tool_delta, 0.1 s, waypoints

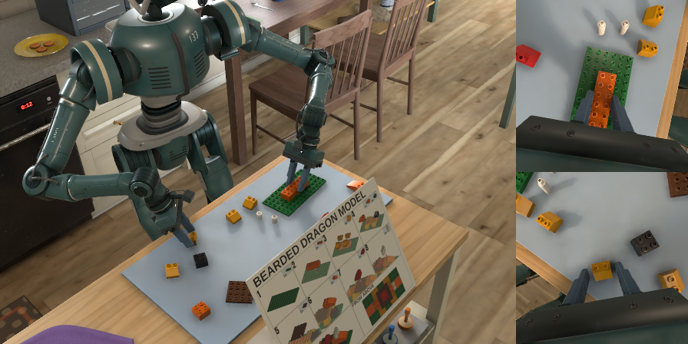R -231 1056 1079, 42 91 1, 3 0 -100, 47. L 64 1050 1271, -27 90 -34, -78 0 63, 31. Base. Camera 1088, -3 62 79, 100 4 0

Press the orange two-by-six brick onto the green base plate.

R500500500501501500460 L499500502499499500506 B500500500
